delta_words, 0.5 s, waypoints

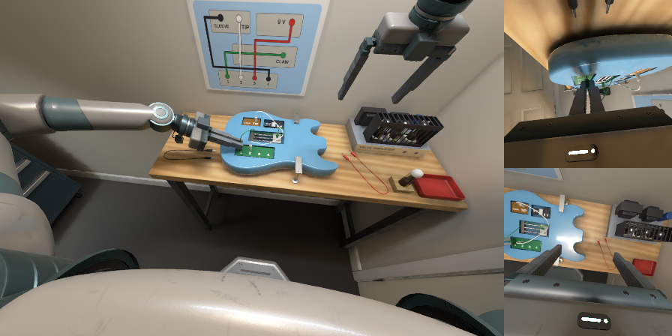R 308 253 414, 2 98 21, 99 0 -12, 128. L -48 453 431, 87 48 5, -6 -1 100, 8. Base. Camera 536, 0 81 58, 100 0 0

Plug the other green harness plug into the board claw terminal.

R right 0 L down 19 tipaway 0 close 8 B500500500
